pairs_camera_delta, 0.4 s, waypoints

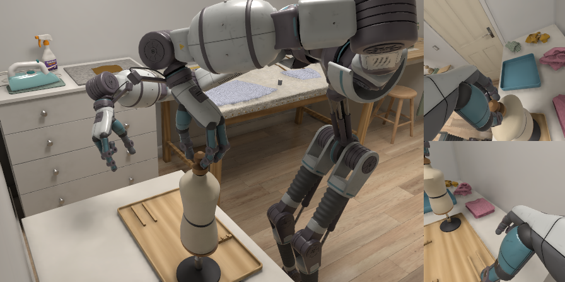R -287 53 1205, 44 86 27, -34 44 -83, 60, tips 21 3 153, 22 112 154, 9 55 93. L -30 33 868, -5 88 48, -86 -28 42, 26, tips 22 -35 153, 34 -81 155, 9 -82 154. Camera 833, 3 -88 -48

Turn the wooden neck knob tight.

R: position x=+1 y=-1 z=+0 rotation rx=+0.0 ry=+0.0 rz=+0.0 grip=+1 thumb thumb_x=-1 thumb_y=+0 thumb_z=+0 middle middle_x=+0 middle_y=-1 middle_z=-1 | L: position x=+1 y=-1 z=+1 rotation rx=-0.2 ry=+2.7 rz=+0.9 grip=-17 thumb thumb_x=+0 thumb_y=-6 thumb_z=-1 index index_x=-1 index_y=+5 index_z=-1 middle middle_x=+0 middle_y=+4 middle_z=-1
